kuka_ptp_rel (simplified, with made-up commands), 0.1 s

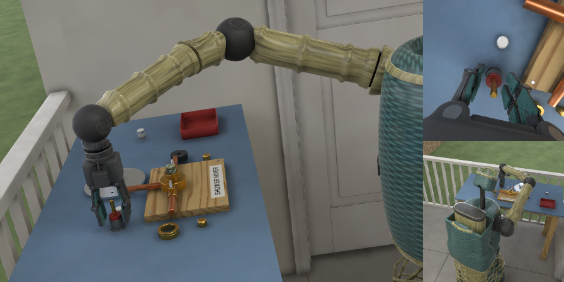R joints 110 1 72 71 115 81 -43, 802 217 41, 0 0 -100, -96 -29 0, 47. Torso joints 439. Base. Camera 163 1272 702, 30 -87 -39, -95 -27 -15

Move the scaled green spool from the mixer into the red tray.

PTP_REL {A1 1.00, A2 -0.05, A3 0.72, A4 -0.68, A5 0.70, A6 1.34, A7 -0.38}
